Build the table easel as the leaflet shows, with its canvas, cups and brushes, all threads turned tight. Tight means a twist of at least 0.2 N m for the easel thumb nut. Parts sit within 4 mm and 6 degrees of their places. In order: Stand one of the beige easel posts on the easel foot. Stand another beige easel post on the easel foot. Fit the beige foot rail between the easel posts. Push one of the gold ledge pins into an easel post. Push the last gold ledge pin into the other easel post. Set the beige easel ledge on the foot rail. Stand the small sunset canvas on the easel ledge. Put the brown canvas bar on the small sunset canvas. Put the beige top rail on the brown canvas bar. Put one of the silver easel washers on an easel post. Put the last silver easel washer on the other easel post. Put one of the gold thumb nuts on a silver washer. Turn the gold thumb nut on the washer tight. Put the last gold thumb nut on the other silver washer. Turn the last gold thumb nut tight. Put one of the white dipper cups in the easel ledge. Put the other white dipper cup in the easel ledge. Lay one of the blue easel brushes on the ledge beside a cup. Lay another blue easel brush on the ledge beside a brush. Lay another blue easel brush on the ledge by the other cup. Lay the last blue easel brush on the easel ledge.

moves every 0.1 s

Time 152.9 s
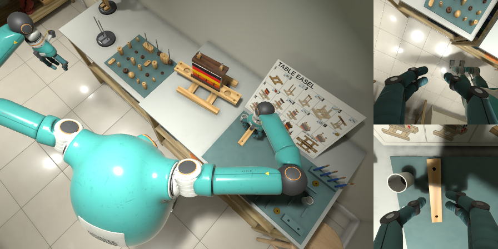C569 R579765341501600499576499435037t500472645i512527647m488527647e580681272 L363700395501600500595500467030t500525646i512477647m488477647e319664338

R500514500
R500512500
R500510500
R500506500
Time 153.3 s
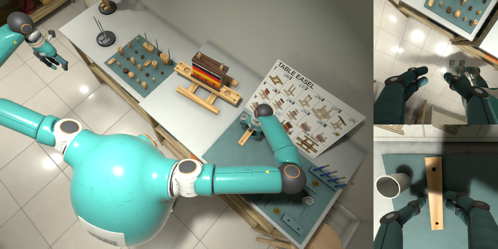C569 R579769341500600499576499435038t500472645i512527647m488527647e581683273 L363700395501600500595500467030t500525646i512477647m488477647e319664338

R500502500
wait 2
Rt500505500i500495500m500495500
hold
Ri500495500m500495500
